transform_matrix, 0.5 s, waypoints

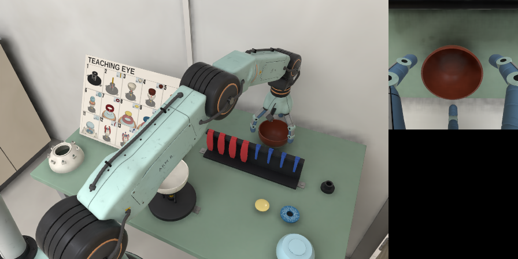R 660 -101 872, 0 -1 -100, 41 91 -1, 130, tips 0 -73 147, 63 36 147, -63 36 147. Base. Camera -131 -339 1646, 58 42 -70, 54 -84 -6
matrix: -0.913 0.408 -0.002 0.660 0.408 0.913 -0.011 -0.101 -0.002 -0.011 -1.000 0.872; gripper: 0.130; thumb: 0.000 -0.073 0.147; index: 0.063 0.036 0.147; middle: -0.063 0.036 0.147
base: 0.000 0.000 0.000

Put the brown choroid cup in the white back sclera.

matrix: -0.913 0.408 -0.002 0.660 0.408 0.913 -0.010 -0.100 -0.002 -0.010 -1.000 0.860; gripper: 0.127; thumb: 0.000 -0.070 0.147; index: 0.060 0.035 0.147; middle: -0.061 0.035 0.147
